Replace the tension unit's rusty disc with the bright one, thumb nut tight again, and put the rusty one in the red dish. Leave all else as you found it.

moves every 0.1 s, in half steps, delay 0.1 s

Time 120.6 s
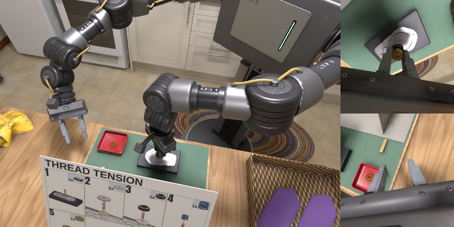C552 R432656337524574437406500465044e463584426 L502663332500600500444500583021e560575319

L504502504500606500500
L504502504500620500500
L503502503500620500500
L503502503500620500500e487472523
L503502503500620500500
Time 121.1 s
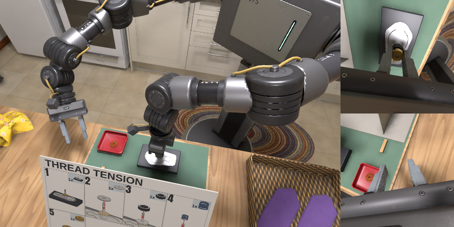C552 R432656337524574437406500465044e463584426 L502663332500600500532500595021e559569320

L504502501499620499500e489488517
L504502501500620500500e495506509
L504502501500620500500e495512509
L504502501500622500500e493512510
L503502503500620500500e492508512
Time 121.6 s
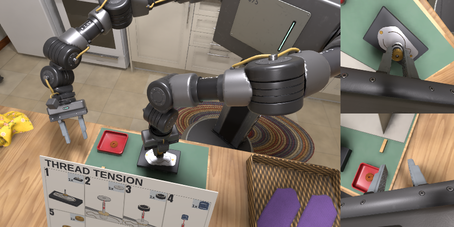C552 R432656337524574437406500465044e463584426 L502664332500600500598500520021e558564322

L503502503500620500500e493508507
L503502503500622500500e493512510
L503500503500620500500e495510506
L503502503500622500500e493508510
L503502503500620500500e495508506
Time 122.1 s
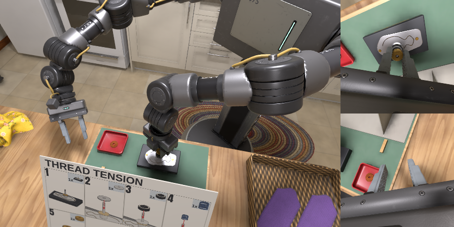C552 R432656336524574437406500465044e463584426 L502664332500600500558500419021e558564322

L503500503500620500500e495508506
L503500503500620500500e495508506
L503500503500622500500e495508506
L503500503500622500500e495508506
L503500503500622500500e495510509
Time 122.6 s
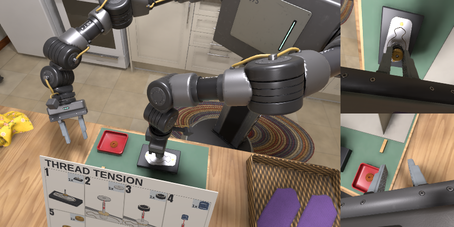C552 R432656336524574437406500465044e463584426 L502664332500600500460500408021e558564322

L503500503500624500500e495508509
L503502503500624500500e493506510
L504502501500624500500e495506506
L504502501500624500500
L506502500500598500500
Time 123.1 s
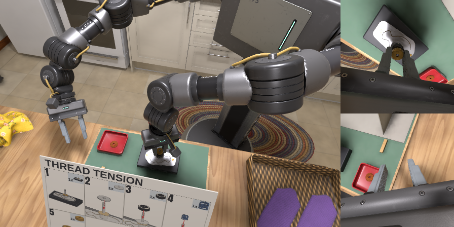C552 R432656337524574437406500465044e463584426 L502664332500600500401500489022e558563322

L504500501500552500500
L503500503
hold
L503500503500502500500
L503500503500502500537
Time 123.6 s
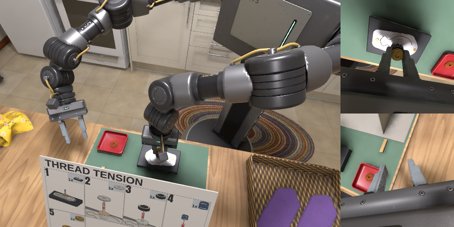C552 R432656336524574437406500465044e463584426 L502664332500600500401500511022e558561323

hold
hold
hold
hold
hold
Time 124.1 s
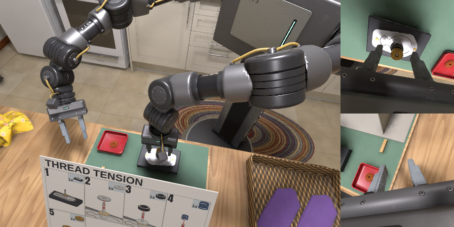C552 R432656337524574437406500465044e463584426 L502664332500600500401500512059e558561323

L504500501
L504486501
L507468501
L518446498497494506500
L534436493496488513500
L555450485495480523500
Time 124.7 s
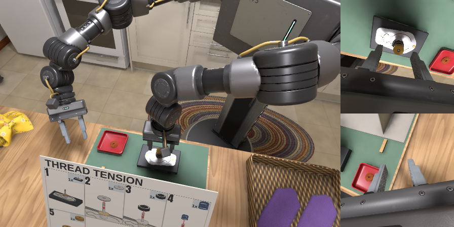C552 R432656337524574437406500465044e463584426 L504656332497600499401497510059e559557321

L570472480494474530500
L577484478494472536500
L575486477493472537500
L576486480492470536500
L576486480493470534500
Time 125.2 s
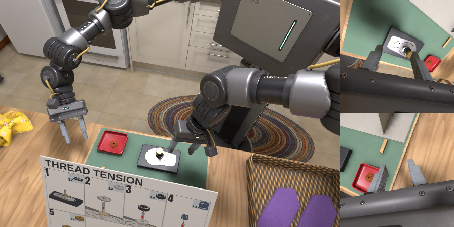C552 R432656336524574437406500465044e463584426 L520649326471595490405470489059e578548301

L577486478493470534500
L575486477493472534500
L573486480494474533500
L566486484494476530500
L550490489494480521500
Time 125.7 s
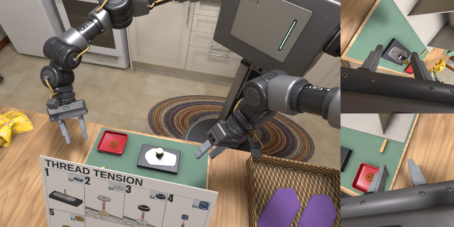C552 R432656336524574437406500465044e463584426 L539645320448582476424443470059e591548292

L534494496495486514500
L516498501
L507500504
hold
hold
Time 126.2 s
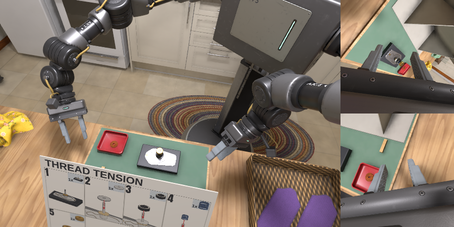C552 R432656337524574437406500465044e463584426 L544643318443577470432436465059e588547294

L503500506500500500500
hold
hold
hold
hold
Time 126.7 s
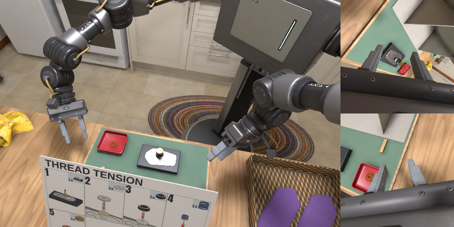C552 R432656337524574437406500465044e463584426 L544643318443577470432436465059e589547293

hold
hold
hold
hold
hold
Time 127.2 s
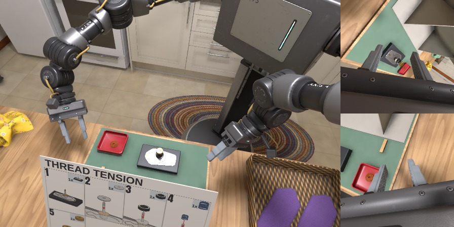C552 R432656337524574437406500465044e463584426 L544643318443577470432436465059e589547293

done
